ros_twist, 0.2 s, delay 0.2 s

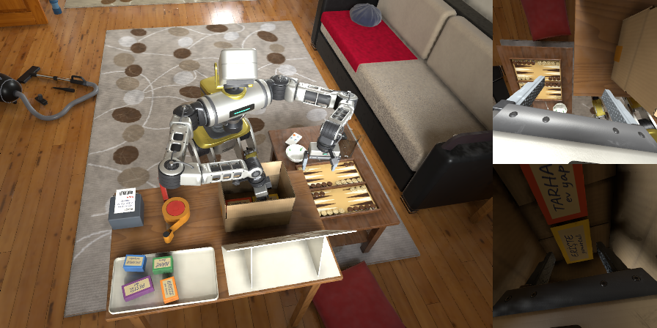R 403 -53 80, 10 26 -96, -94 34 0, 79. L 434 178 176, 0 0 -100, -51 -86 0, 109. Base. Camera 1025 -552 1215, -54 35 -76, 50 86 4

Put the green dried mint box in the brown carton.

right_twist: {linear: {x: 0.003, y: -0.027, z: 0.270}, angular: {x: -0.02, y: 0.00, z: 0.00}}
right_gripper: {position: 0.079}
left_twist: {linear: {x: 0.000, y: 0.000, z: 0.000}, angular: {x: 0.00, y: 0.00, z: 0.00}}
left_gripper: {position: 0.109}
cmd_vel: {linear: {x: 0.000, y: 0.000}, angular: {z: 0.00}}
